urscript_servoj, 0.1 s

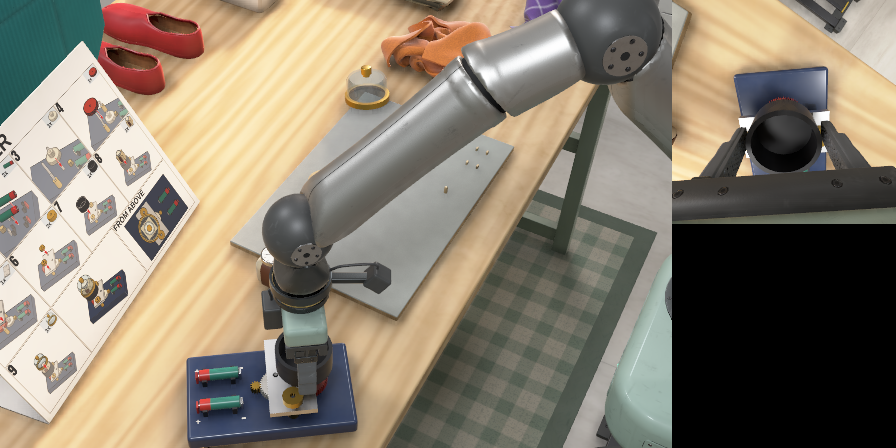R joints -32 37 9 93 -7 50 7, 480 343 90, 0 0 -100, -59 81 0, 78. Torso joints 515. Base. Camera 121 909 1027, 33 -60 -73, -87 -49 0
servoj([-0.5508, 0.6478, 0.1562, 1.6286, -0.1224, 0.8738, 0.1217])
rq_move(74)
set_torso([0.515])
set_base([0.000, 0.000, 0.0000])

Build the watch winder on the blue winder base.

servoj([-0.5500, 0.6414, 0.1572, 1.6293, -0.1213, 0.8796, 0.1211])
rq_move(60)
